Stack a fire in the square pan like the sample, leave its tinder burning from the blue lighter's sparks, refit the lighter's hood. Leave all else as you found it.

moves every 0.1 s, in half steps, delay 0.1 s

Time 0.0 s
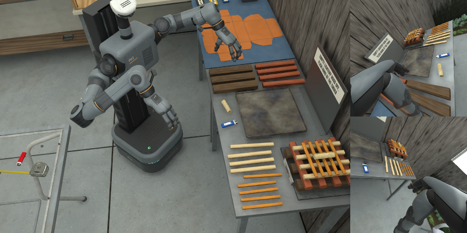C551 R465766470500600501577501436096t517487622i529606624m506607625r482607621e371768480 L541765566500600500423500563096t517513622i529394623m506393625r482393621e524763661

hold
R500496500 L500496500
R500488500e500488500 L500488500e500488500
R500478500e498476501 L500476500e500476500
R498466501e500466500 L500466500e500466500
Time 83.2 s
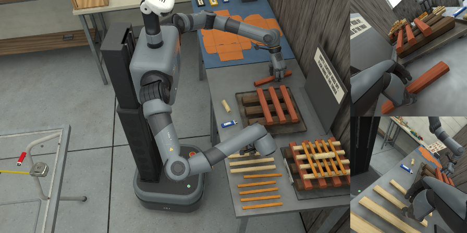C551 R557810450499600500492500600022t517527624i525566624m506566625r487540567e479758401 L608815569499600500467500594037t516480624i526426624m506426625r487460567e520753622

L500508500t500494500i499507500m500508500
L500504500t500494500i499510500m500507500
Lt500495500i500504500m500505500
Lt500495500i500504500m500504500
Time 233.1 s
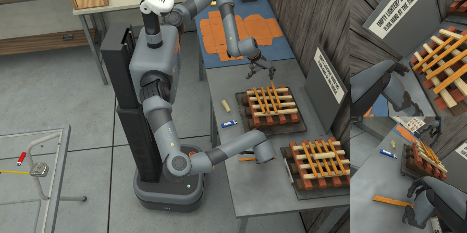C551 R567814444499600499533501594010t517528607i526565609m506544575r487540566e480746395 L581785543485599508402487487096t517513622i529394623m506393624r487460566e532705617

hold
hold
hold
hold
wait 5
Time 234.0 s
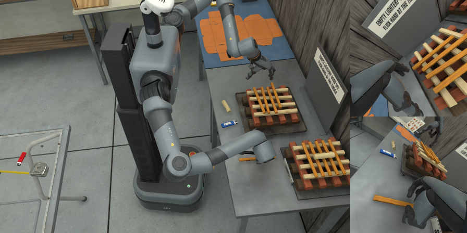C551 R567814444499600499533501594010t517528607i526565609m506544575r487540566e480746395 L581786543485599508402487487096t517513622i529394623m506393624r487460566e532706617

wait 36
L500506500
L500512500498500501500
L501514497
L503514497
L502510490
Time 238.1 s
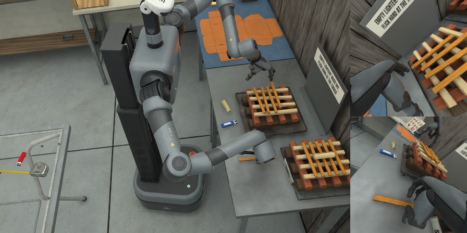C551 R567814444499600499533501594010t517528607i526565609m506544575r487540566e480746395 L581788542485599507402486487096t517513622i529394623m506393624r487460566e533707617

L501504484
L501500482e511498486
L500500480e511494486
L501500482
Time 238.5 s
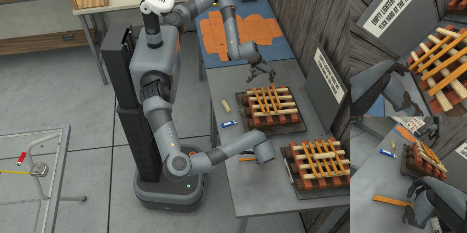C551 R567814444499600499533501594010t517528607i526565609m506544575r487540566e480746395 L581789539485599507402486487096t517513622i529394623m506393624r487460566e536707614

L502498481
L502498481
L501500484
L500500487
